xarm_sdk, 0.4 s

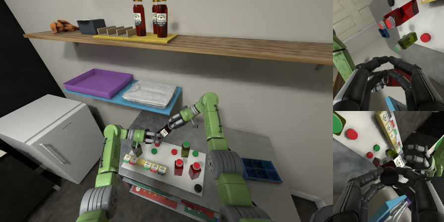R 628 -56 291, 1 70 -71, -53 60 59, 24, tips 19 -18 145, 18 23 146, -18 20 146, -18 -15 145. L 558 26 248, 4 -94 -33, 55 30 -78, 0, tips 18 6 146, 18 -7 146, -18 -7 146, -18 7 146. Base. Camera 121 -2 833, 76 -2 -65, -3 -100 0
right.set_servo_cartesian([627.6, -56.1, 290.7, 140.2, 22.6, -156.2])
right.set_gripper_position(163)
right.move_thumb(18.8, -17.6, 145.5)
right.move_index(18.4, 22.6, 146.4)
right.move_middle(-18.4, 19.8, 145.7)
right.move_ring(-18.4, -15.3, 145.4)
left.set_servo_cartesian([557.9, 25.6, 248.4, -113.3, 32.0, 169.8])
left.set_gripper_position(0)
left.move_thumb(18.4, 6.2, 146.1)
left.move_index(18.4, -6.9, 146.0)
left.move_middle(-18.4, -6.6, 146.2)
left.move_ring(-18.4, 6.8, 146.1)
base.move(0.0, 0.0, 0.0)

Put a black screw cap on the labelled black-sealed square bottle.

right.set_servo_cartesian([627.1, -55.7, 291.8, 139.5, 22.7, -156.4])
right.set_gripper_position(62)
right.move_thumb(17.9, -2.8, 138.7)
right.move_index(20.4, -0.4, 137.5)
right.move_middle(-16.4, -2.1, 135.7)
right.move_ring(-16.4, 6.7, 135.4)
left.set_servo_cartesian([566.6, 21.8, 244.9, -121.1, 20.8, 176.5])
left.move_thumb(18.4, 4.1, 145.2)
left.move_index(18.4, -2.9, 144.0)
left.move_middle(-18.4, -2.5, 144.5)
left.move_ring(-18.4, 2.4, 144.5)
base.move(0.1, 0.0, 0.0)
